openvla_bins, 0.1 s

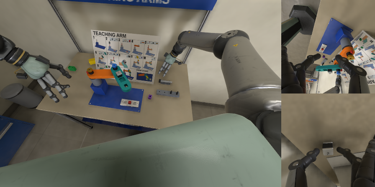R 205 -237 873, -29 38 88, -35 81 -47, 46, tips 0 -32 145, 23 102 129, 0 31 147, -23 102 129. L -350 -61 468, 40 38 83, -22 -84 49, 39, tips 0 29 145, 23 -102 129, 0 -28 147, -23 -100 132. Base. Camera 1483, 0 -50 -86

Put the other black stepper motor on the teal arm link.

128 128 128 128 128 128 78 128 130 128 128 128 128 128 126 128 128 128 128 128 128 128 128 128 128 78 128 128 128 128 128 128 128 128 128 128 128 128 128 128 128
